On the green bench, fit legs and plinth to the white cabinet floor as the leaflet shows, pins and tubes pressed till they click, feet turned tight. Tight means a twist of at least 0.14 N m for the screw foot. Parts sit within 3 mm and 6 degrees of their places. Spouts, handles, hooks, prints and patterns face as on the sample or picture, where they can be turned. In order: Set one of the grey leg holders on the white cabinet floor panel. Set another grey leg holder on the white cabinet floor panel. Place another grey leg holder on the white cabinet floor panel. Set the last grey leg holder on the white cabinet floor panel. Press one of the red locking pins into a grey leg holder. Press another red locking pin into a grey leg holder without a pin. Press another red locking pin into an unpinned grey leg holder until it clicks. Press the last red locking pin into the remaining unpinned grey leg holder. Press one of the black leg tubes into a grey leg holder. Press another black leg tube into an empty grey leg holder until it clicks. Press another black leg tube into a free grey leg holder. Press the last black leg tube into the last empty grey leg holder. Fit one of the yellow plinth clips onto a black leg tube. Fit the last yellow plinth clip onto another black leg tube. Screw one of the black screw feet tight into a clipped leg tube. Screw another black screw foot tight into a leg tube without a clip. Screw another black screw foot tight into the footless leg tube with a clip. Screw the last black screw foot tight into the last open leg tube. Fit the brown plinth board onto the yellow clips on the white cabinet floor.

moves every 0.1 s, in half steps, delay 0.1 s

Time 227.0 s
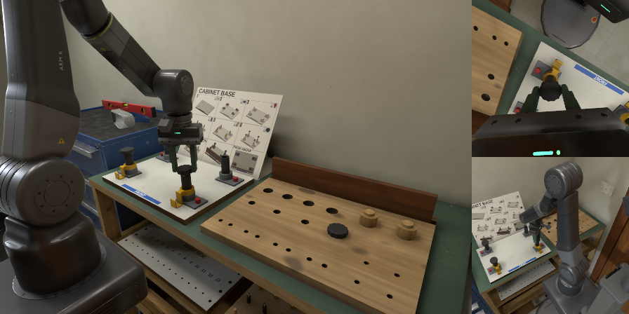C522 R461584433500600500401500513044e421454390

hold
R498504499500500500510
R498504499500500500508
hold
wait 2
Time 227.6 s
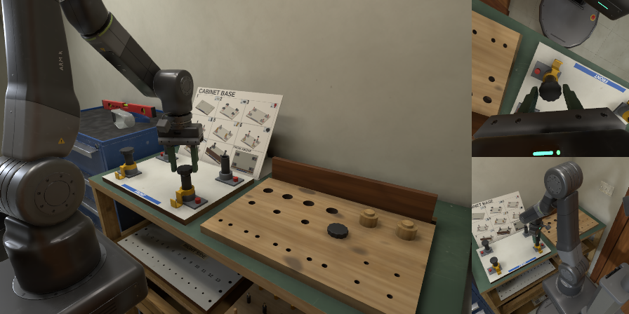C522 R461584433500600500401500515054e421454390

hold
R500498497500476500500
R501498498500432500500
R500500500500404500500
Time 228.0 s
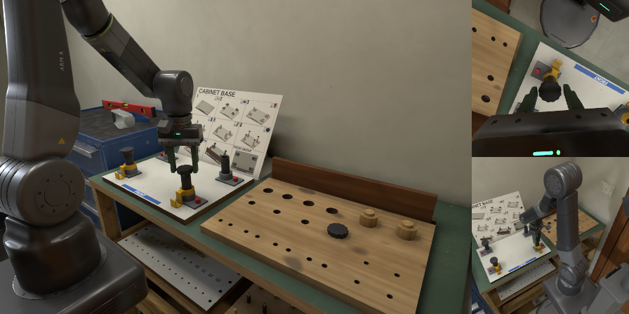C522 R461585433500600500400500508052e421454390

R500500500500394500500
R498500499500392500500
R498498499500394500500
R498498499500394500500
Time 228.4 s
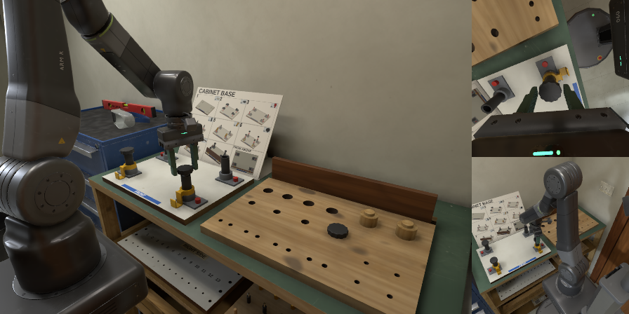C522 R461585433500600500423500436052e421454390

R500500500500392500500
R501500498500392500500
R501500498500392500500
R498500499500394500500
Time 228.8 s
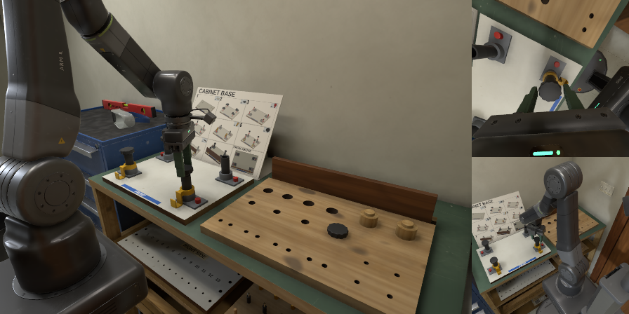C522 R461585433500600500484500401052e421454390

R498500499499394502500
R500498500500392500500
R500498500500392500500
R500500497500394500500
